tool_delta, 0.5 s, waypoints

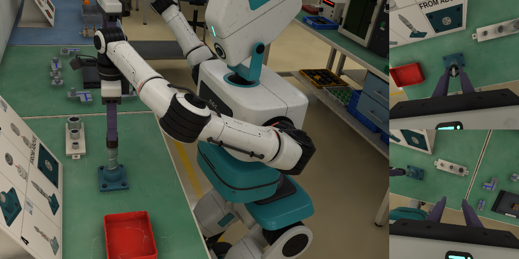R -227 460 1217, 0 100 0, -39 0 92, 50. L -173 587 940, 0 100 0, -19 0 98, 29. Base. Camera 747, 5 51 86, 100 -9 0

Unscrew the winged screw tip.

R500500500500500500500 L500500500500500422471 B500500500
